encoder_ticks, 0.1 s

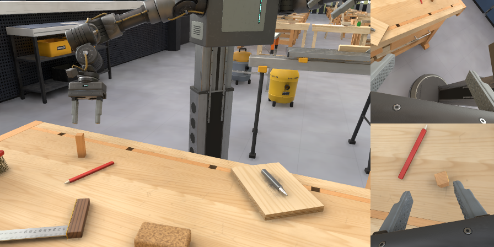R joints -46 60 50 102 -61 -23 -85, 334 -699 118, 49 -19 -85, -44 -89 -6, 64. L joints 101 36 -71 101 -65 41 -91, 482 71 465, -21 -74 -63, -97 8 23, 110. Torso joints 854. Camera 1286 -768 485, -85 37 -38, 39 92 2
1526,2735,2618,3209,1354,1789,1086,64,3195,2459,1238,3193,1314,2512,1010,110,854

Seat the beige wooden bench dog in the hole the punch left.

1505,2728,2640,3190,1366,1798,1005,64,3195,2459,1237,3192,1313,2512,1009,110,854
